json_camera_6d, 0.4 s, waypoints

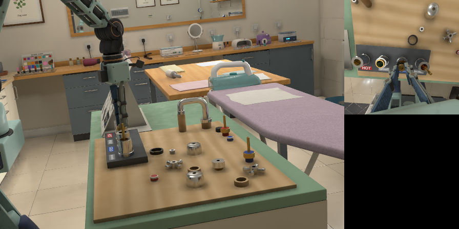R -160 16 1298, 10 97 24, 49 16 -85, 20. Base. Camera 436, -10 -96 -24
{"arm": {"position": [-0.160, 0.016, 1.298], "rotation": [0.863, -0.206, 0.461, 0.494, 0.160, -0.854], "gripper": 0.020}, "base": [0.000, 0.000, 0.000]}

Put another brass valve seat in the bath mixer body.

{"arm": {"position": [-0.159, 0.019, 1.298], "rotation": [0.863, -0.209, 0.460, 0.494, 0.160, -0.854], "gripper": 0.011}, "base": [0.000, 0.000, 0.000]}
